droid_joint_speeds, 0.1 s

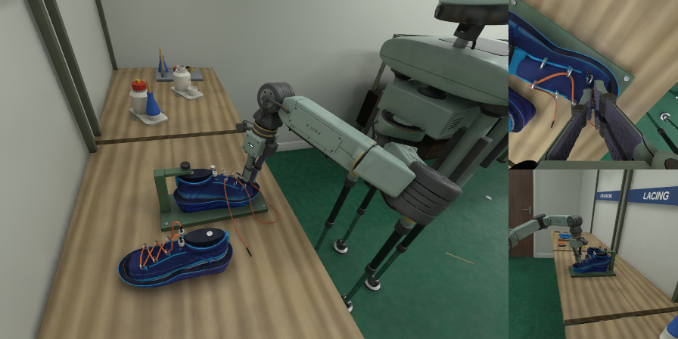R joints -45 106 73 115 79 93 -4, 672 -122 102, 19 -4 -98, -91 -37 -17, 2. Torso joints 602. Base. Camera 960 341 577, -43 -64 -64, -87 48 10

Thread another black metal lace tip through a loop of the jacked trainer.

[0.04, -0.02, -0.01, -0.03, 0.07, 0.01, 0.56, 1.00, 0.000, 0.000, 0.000, 0.00]
